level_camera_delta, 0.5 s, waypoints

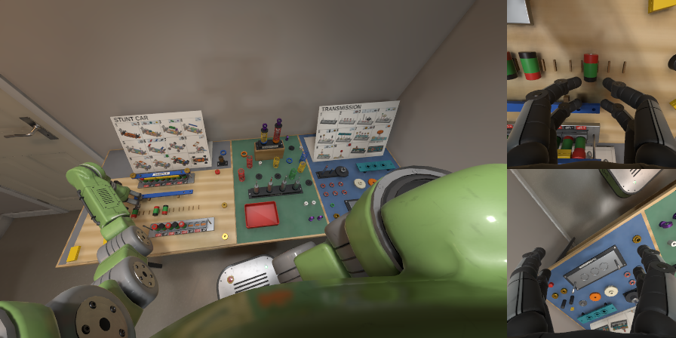R 518 613 170, 0 100 0, -90 0 44, 126, tips 18 -74 147, 18 74 147, -18 74 147, -18 -74 147. L -558 739 290, 0 100 0, -99 0 -11, 29, tips 18 23 147, 18 -22 146, -18 -22 146, -18 22 146. Base. Camera 791, 0 84 55, 100 0 0

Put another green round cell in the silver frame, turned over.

R500500500 L503525500500502500501t500500500i500500500m500500500r500500500 B500500500
